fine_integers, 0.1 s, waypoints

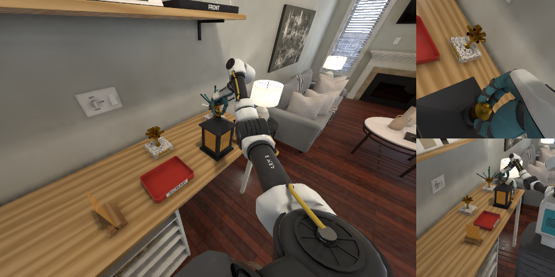R 565 -509 267, 0 0 -100, 78 63 0, 22, tips 14 28 124, 24 66 125, 5 64 125, -10 42 56, -22 41 51. Base. Head -37 38. Camera 66 -59 625, 62 -47 -62, -61 -80 0
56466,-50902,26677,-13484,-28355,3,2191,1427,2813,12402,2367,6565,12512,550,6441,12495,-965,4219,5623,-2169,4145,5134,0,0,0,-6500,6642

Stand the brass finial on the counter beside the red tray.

56509,-50820,26770,-13639,-28280,28,824,1670,4695,11832,2280,5540,12232,583,5559,12133,-986,4149,5717,-2114,4097,5162,19,42,1,-6463,6642
